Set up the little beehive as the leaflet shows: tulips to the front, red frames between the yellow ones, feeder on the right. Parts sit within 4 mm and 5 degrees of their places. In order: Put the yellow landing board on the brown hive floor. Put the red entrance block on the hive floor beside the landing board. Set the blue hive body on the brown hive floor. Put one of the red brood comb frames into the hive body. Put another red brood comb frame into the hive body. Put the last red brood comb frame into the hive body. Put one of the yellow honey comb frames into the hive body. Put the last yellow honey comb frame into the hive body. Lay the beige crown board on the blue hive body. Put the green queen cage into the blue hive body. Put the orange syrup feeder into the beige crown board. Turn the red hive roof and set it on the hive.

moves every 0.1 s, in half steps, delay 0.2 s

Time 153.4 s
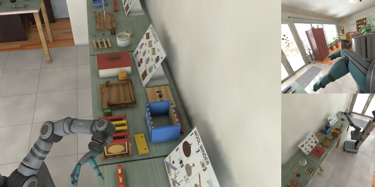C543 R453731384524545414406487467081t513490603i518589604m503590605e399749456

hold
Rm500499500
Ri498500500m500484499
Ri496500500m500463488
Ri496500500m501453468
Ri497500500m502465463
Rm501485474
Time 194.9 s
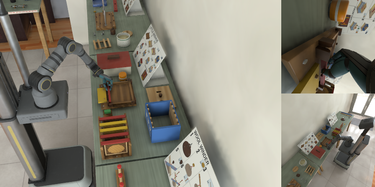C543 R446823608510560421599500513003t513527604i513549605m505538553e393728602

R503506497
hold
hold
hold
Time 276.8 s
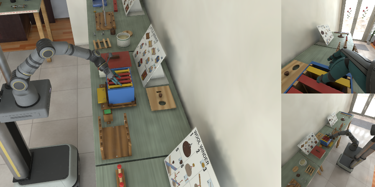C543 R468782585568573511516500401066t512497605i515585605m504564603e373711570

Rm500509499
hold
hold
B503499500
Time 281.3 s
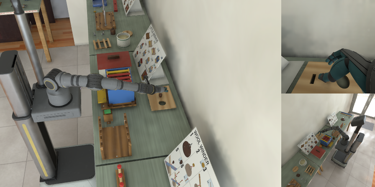C543 R535815598508571570599500489041t513513605i518566606m504566605e440749540

hold
hold
R499516499
R499532499
R499544499
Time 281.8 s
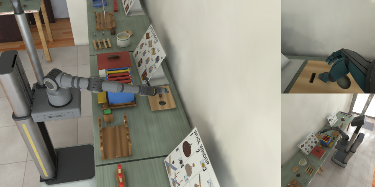C543 R535816598507571570600500490041t513513605i518566606m504566605e440751540

R499546499
R500542500
R500534500
R500520500
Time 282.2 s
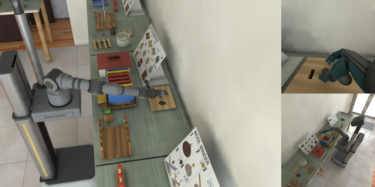C543 R535823598507571570600500490041t513513605i518566606m504566605e440757540

hold
hold
hold
Rt500503500i500497500m500497500
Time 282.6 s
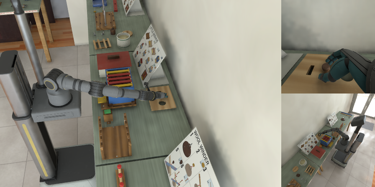C543 R535826598507571570600500490041t513513605i518566606m504566605e440759540

Rt500505500i500494500m500495500
Rt500505500m500495500
Rt500505500i500494500m500495500
Rt500505500i500494500m500495500
Rt500505500i500494500m500495500
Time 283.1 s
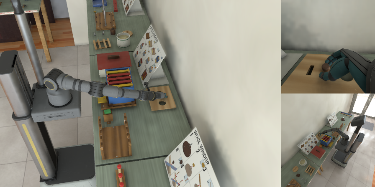C543 R535826598507571570600500490030t513518605i518560606m504560605e440759540

Rt500505500i500494500m500495500
Rt500505500i500494500m500495500
R499500499t500505500i500499500m500495500
Rt500502499i500496499m500499499
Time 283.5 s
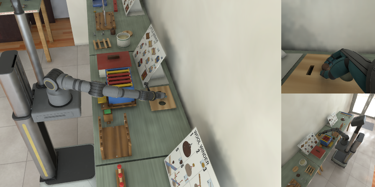C543 R535826598507571570599500490019t513522605i518554606m504554606e440759540

Rt500508498i500492498m500498499
R500500500t501514496i499488496m500496498
R500496500t501518495i499487496m500495498
R500480500
R501458499t501518494i499487495m500495498
R501430499
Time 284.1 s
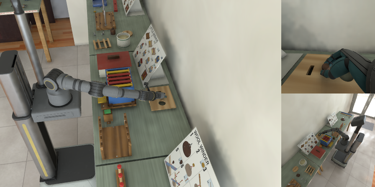C543 R535826598507571570600500490016t513524605i518553606m503553605e440759540

R499408499t503517494
R499388499
R499374499
R499366499
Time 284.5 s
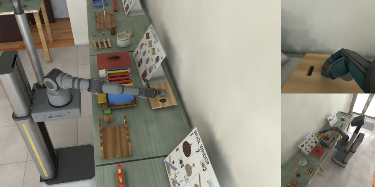C543 R535815598507571570599500490016t512524604i517552605m503553605e439748539

R500364500
R500364500
R500364500
R499366499
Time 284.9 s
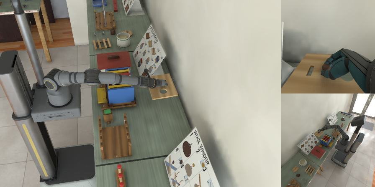C543 R535793597507571570599500490016t512524604i517552605m503553605e436733541

R499368499
R499376499
R500386500
R500402500
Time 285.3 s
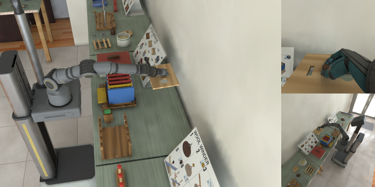C543 R535771597507571570599500490016t512524604i517552605m503553605e431722545

R500418500
R499446499
hold
hold
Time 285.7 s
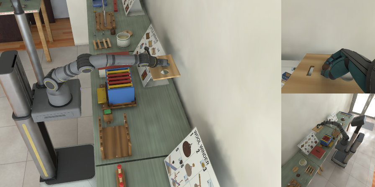C543 R535755598507571570599500490016t512524604i517552605m503553605e429718548

hold
R500498500
hold
B498502500
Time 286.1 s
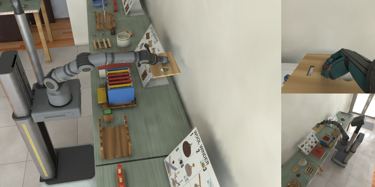C543 R535753597507571570599500490016t512524604i517552605m503553605e429718548

B491508500
B482516500
B472524501
B464530501
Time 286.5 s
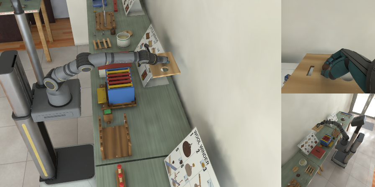C543 R533754599507571570599500490016t512524604i517552605m503553605e425718551

B458536501
B453540500
B451542501
B450542501
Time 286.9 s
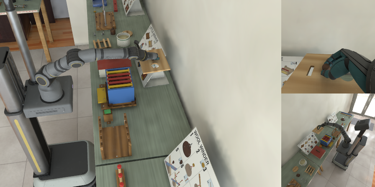C543 R515753610507571570600500490016t512524604i517552605m503553605e406718562

B452541501
B457538500
B463532500
B470525501
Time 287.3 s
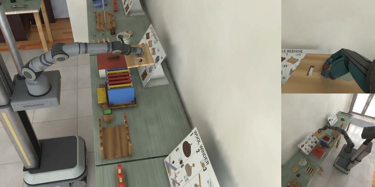C543 R491753625507571570600500490016t512524604i517552605m503553605e383718576

B479518501
B489510500
hold
Rt504517495i500488496
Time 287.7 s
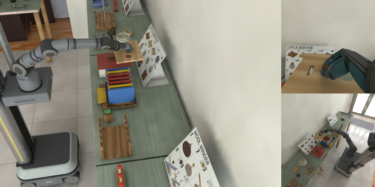C543 R478753633507571570600500491016t512524604i517552605m503553605e372718583

hold
hold
hold
hold
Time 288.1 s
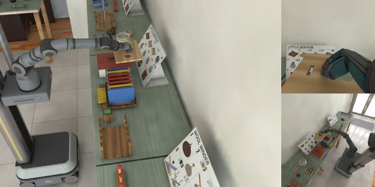C543 R478753633507571570600500490016t513524604i517552606m503553605e372718583

R498498496
R493492486
R487490472
R479504452500502503500
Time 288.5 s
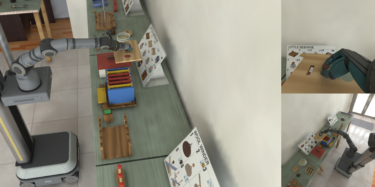C543 R478753633507571570600500491016t513524604i517552606m503553605e372718582

R470528434499502504500
R464554420498502509500
R461568415498502509500
R462576416498502509500
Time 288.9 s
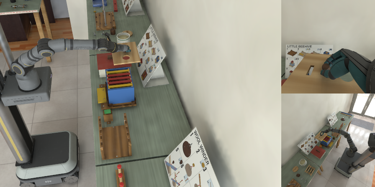C543 R475755625506571570599501489016t513524604i517552606m503553605e368715576

R465578421498502509500
R469576433498502509500
R475568446499502507500
R483560461
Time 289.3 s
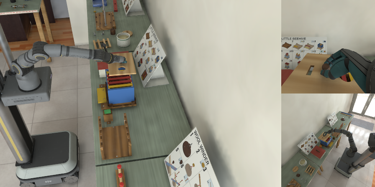C543 R468768611504572569599506488016t513524604i517552606m503553605e365716568

R488550474
R493534486
R497516495499500501500
hold
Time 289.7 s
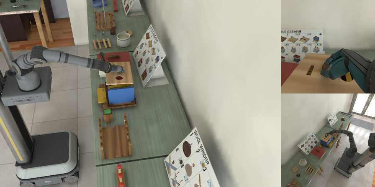C543 R465778604503572569599508487016t513524604i517552606m503553605e364719563

hold
hold
R500502500499498499500
R500508500498494496500
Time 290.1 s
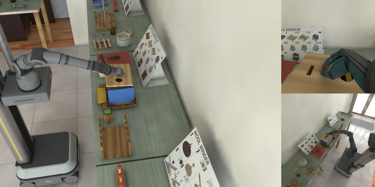C543 R465780604502573569599509487016t513524604i517552606m503553605e365719563

R501514499
R501520499
R501520499
R500518500
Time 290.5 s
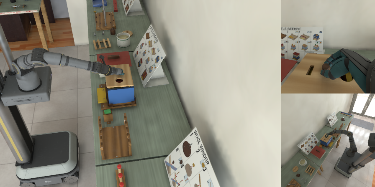C543 R465782604502573568599507490016t513524604i517552606m503553605e365721562

R503510500
R504506501
R507502501
R507500501t502517495m501495498
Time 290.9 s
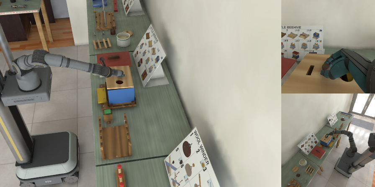C543 R466784604502573568599507490016t513524604i517552606m503553605e366722562

R503502500501500496500
R500504500501500493500
R496506499502500491500
R496504499501500493500
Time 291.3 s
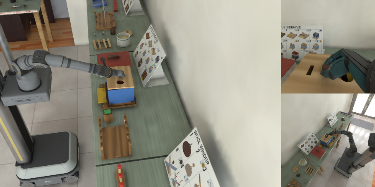C543 R466785604503573569599505490016t513524605i517552606m504552605e366723561

R496502499
R496500499500500497500
hold
hold
